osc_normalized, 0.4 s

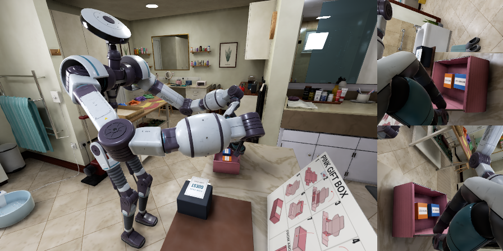R 797 -82 162, 32 48 -81, -83 55 0, 0, tips 21 47 152, 27 65 154, 9 54 88. L 751 190 157, 50 -30 -82, 53 85 1, 0, tips 21 -45 153, 25 -66 155, 9 -54 92. Base. Camera 835 -812 585, -34 86 -38, 93 36 -3

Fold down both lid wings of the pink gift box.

[-0.033, 0.007, 0.000, 0.003, 0.004, -0.106, 1.00, 0.006, 0.000, 0.000, 0.001, 0.006, 0.003, 0.000, 0.000, -0.024, -0.023, -0.026, -0.001, -0.002, 0.001, 0.094, 1.00, 0.007, -0.085, -0.040, 0.020, 0.080, -0.049, 0.000, 0.003, -0.030, 0.000, 0.000, 0.000]
